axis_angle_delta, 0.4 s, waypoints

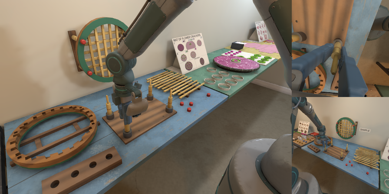R 489 272 107, -1 -1 -100, -100 -1 1, 20. Base. Camera 60 455 516, 71 -45 -54, -53 -85 0

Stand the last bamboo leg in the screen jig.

position: 0.0 0.0 -1.8; rotation: 0.41 -0.91 0.05 0.1; gripper: 1.0
base: 0.0 0.0 0.0
